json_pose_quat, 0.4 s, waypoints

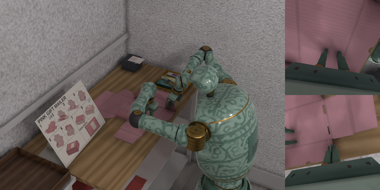R 458 -170 841, 33 -1 -94, -1 -100 0, 2. L 531 -26 815, 0 0 -100, -100 2 0, 30. Base. Camera -322 1626 2276, 39 -72 -57, -88 -48 1
{"right": {"position": [0.458, -0.170, 0.841], "rotation": [0.003, 0.985, -0.004, 0.170], "gripper": 0.002}, "left": {"position": [0.531, -0.026, 0.815], "rotation": [0.001, 0.702, -0.712, 0.002], "gripper": 0.030}, "base": [0.000, 0.000, 0.000]}

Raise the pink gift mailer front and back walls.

{"right": {"position": [0.477, -0.170, 0.849], "rotation": [0.003, 1.000, -0.002, -0.013], "gripper": 0.000}, "left": {"position": [0.531, -0.026, 0.807], "rotation": [0.004, 0.703, -0.711, 0.002]}}
